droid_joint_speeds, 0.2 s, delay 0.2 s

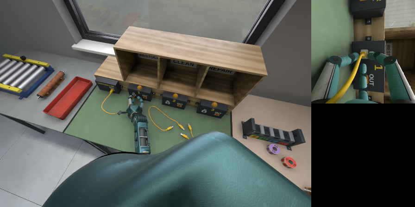R joints 35 5 83 28 -44 9, 547 -291 48, 78 -61 -15, -25 -52 82, 27, tips 0 -20 153, 19 11 153, -20 12 153. Torso joints 706. Base. Head -43 57. Camera 81 -49 768, 39 -37 -84, -69 -73 0

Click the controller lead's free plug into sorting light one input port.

[-0.23, -0.08, 0.16, -0.42, -0.01, 0.54, 0.87, 0.000, 0.027, -0.001, -0.017, -0.009, 0.000, 0.013, -0.007, -0.003, 0.000, 0.000, 0.000, 0.00, 0.00, 0.00]
